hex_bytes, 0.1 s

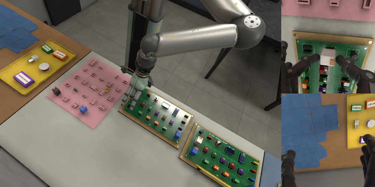R -621 395 742, 0 100 0, 82 0 -57, 126, tips 0 -75 145, 23 74 147, 0 74 147, -23 74 147. L 70 667 420, -5 100 -8, 53 10 84, 30, tips 0 24 144, 23 -82 144, 0 -23 146, -23 -80 144. Base. Camera 728, 11 84 54, 99 -13 0

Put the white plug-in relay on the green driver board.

80080080080080080000080080080080080080080080080080080080081A7D5788800800800BDE8008008008007BE7D48008008008007AF7CE800800800
